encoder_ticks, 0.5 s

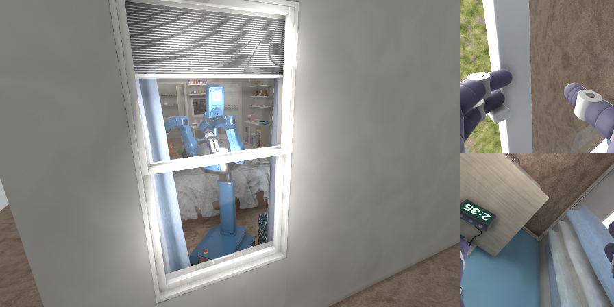R joints 161 0 79 0 -82 -90, 553 -227 1240, -1 0 -100, 0 100 0, 126, tips 0 -75 146, 12 74 147, -12 74 147. L joints 163 -6 73 -37 -53 57, 686 300 1383, 61 52 -60, -46 -38 -80, 52, tips 0 34 146, 12 -31 146, -12 -39 146. Torso joints 740. Camera 1686 832 1700, -88 -39 -27, -39 92 -3
3885,2048,2946,2048,1118,1024,126,0,-75,146,12,74,147,-12,74,147,3907,1982,2873,1627,1444,2693,52,0,34,146,12,-31,146,-12,-39,146,740

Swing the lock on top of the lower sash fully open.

3902,2042,2961,2053,1121,1026,126,0,-75,146,12,74,147,-12,74,147,3945,1993,2926,1606,1457,2722,37,0,34,146,12,-33,146,-12,-13,141,740
